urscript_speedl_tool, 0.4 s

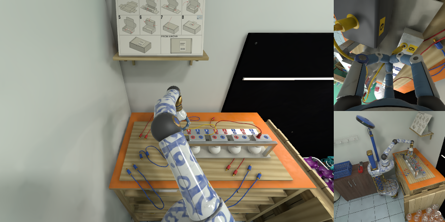R 96 621 550, 24 94 -23, 29 16 94, 0, tips 0 -6 135, 4 4 135, -8 4 134. Base. Head 0 40. Camera 1603, 0 64 76, 100 0 0

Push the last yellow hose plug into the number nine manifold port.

speedl(in_tool([0.008, 0.010, 0.008, 0.00, 0.00, 0.00]), a=5)
rq_move(255)
set_thumb([0.000, 0.000, 0.000])
set_index([0.000, 0.000, 0.000])
set_middle([0.000, 0.000, 0.000])
set_base([0.000, 0.000, 0.000])
set_head([0.00, 0.00])
